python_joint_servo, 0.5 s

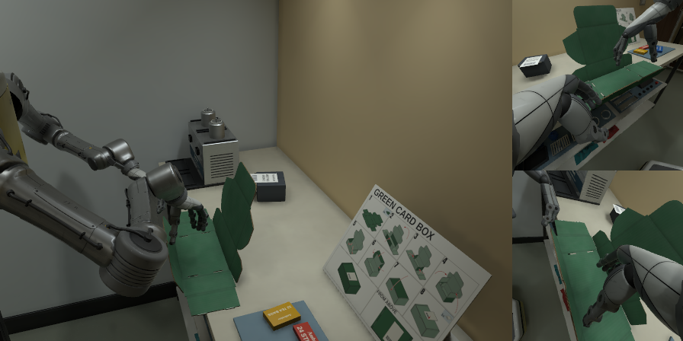R joints 48 40 -74 120 35 -68 52, 516 -27 927, -14 -6 -99, 76 63 -14, 101, tips 9 -7 134, 25 110 135, 6 110 135, -11 110 131. L joints 1 59 -42 131 35 -39 51, 431 189 900, -14 -49 -86, -96 30 -1, 51, tips 13 -17 134, 25 -84 135, 6 -85 135, -11 -85 131. Torso joints 840. Base. Camera 376 -1119 1651, 29 85 -43, 95 -32 -1
right.servo_j([0.843, 0.699, -1.285, 2.101, 0.616, -1.192, 0.916])
right.gripper.move(0.101)
right.move_thumb(0.009, -0.007, 0.134)
right.move_index(0.025, 0.110, 0.135)
right.move_middle(0.006, 0.110, 0.135)
right.move_ring(-0.011, 0.110, 0.131)
left.servo_j([0.024, 1.021, -0.726, 2.279, 0.616, -0.677, 0.897])
left.gripper.move(0.051)
left.move_thumb(0.013, -0.017, 0.134)
left.move_index(0.025, -0.084, 0.135)
left.move_middle(0.006, -0.085, 0.135)
left.move_ring(-0.011, -0.085, 0.131)
torso.move(0.840)
base.move(0.000, 0.000, 0.000)

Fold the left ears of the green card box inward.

right.servo_j([0.819, 0.590, -1.259, 2.130, 0.554, -1.517, 1.266])
right.move_index(0.025, 0.109, 0.135)
right.move_ring(-0.011, 0.111, 0.131)
left.servo_j([0.248, 1.117, -0.875, 2.022, 1.259, -0.352, 0.681])
left.gripper.move(0.046)
left.move_thumb(0.013, -0.019, 0.134)
left.move_index(0.025, -0.082, 0.135)
left.move_middle(0.006, -0.083, 0.135)
left.move_ring(-0.011, -0.083, 0.131)
